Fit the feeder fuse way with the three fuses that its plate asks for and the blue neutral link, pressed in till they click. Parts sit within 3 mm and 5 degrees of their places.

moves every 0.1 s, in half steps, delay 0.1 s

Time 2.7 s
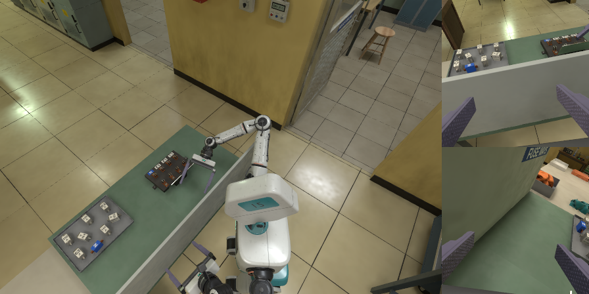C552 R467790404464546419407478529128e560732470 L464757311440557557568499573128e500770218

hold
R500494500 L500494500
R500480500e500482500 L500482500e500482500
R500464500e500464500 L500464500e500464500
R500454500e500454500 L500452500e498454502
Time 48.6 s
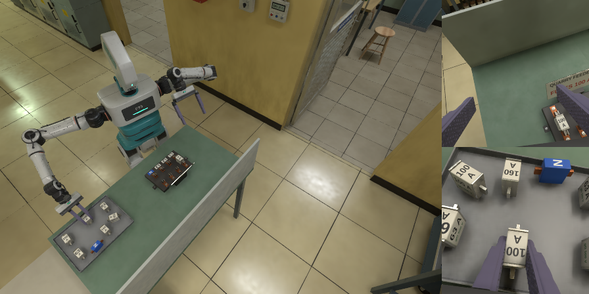C552 R320832375545583467441500419029e253750458 L467747493539579453423500436128e486728575

R500444500
R502426500
R507418505
R526428520e492502513
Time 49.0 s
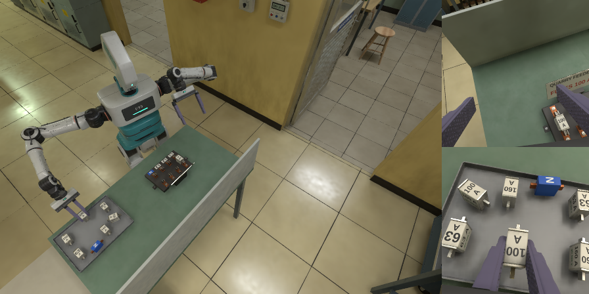C552 R320820375545583467441500419029e252749460 L467747493539579453423500436128e486728575

R548446537e495504509
R568472551e500500502
R578492563e503498496
R586498568e508500487
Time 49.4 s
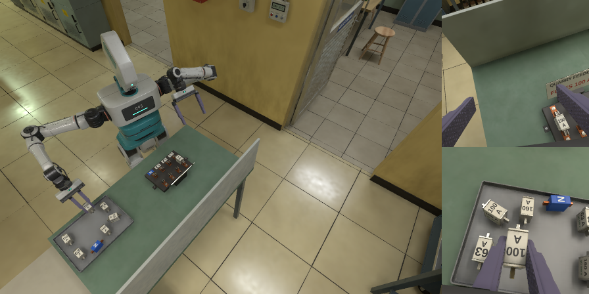C552 R334810386545583466441499420029e251749462 L467748493539579453423500436128e486728575

R588498568500502498500e511504479
R588500570
R588500570
R588500570502500500500
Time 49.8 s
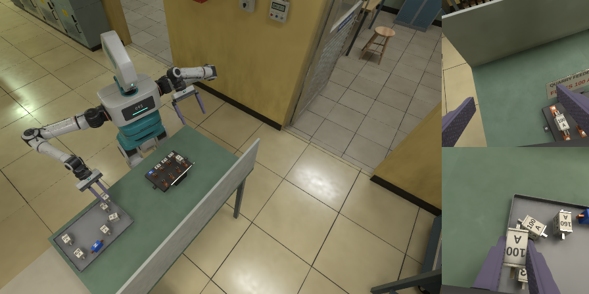C552 R353810401545583466440499420029e255750456 L467747493539579453423500436128e486728575

R586500568
R586500568
R588500568
R588500570
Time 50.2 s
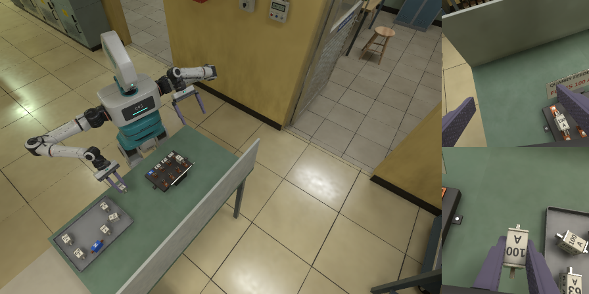C552 R372810416544583466440499420029e267753441 L467747493539579453423500436128e486727575

R588500570
R586498568500502498500
R586498568e627518438
R588500570e638510448
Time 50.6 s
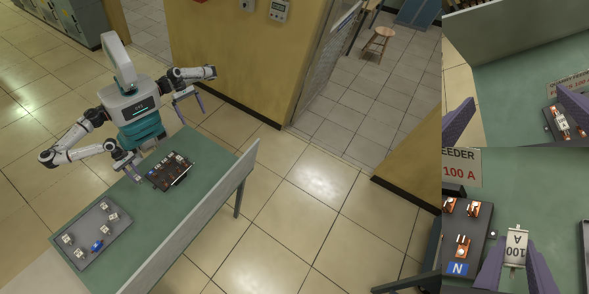C552 R388810429544583466439500421029e284757429 L467747493539579453423500436128e486727575

R588500570
R588498568
R586498570
R584498568e638502508
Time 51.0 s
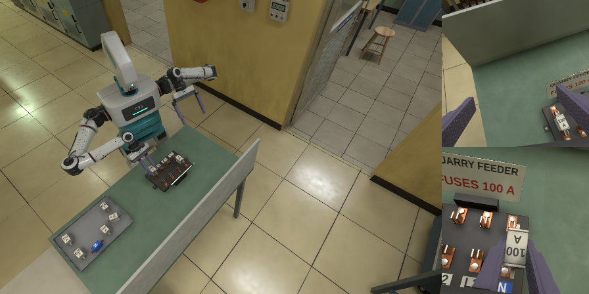C552 R409810446544583465439500421029e323761420 L467747493539579453423500436128e486728575

R578500563500500500500
R567504555
R556510548500500498500
R547518539
